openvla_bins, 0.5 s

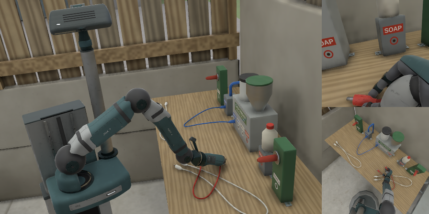R 286 261 1601, 37 25 89, 91 8 -40, 3, tips 15 33 124, 16 59 125, 6 44 66. Base. Camera 1780, -11 -90 -42

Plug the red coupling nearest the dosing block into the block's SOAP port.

123 90 110 128 128 128 0 128 128 128 128 128 128 128 129 127 128 128 128
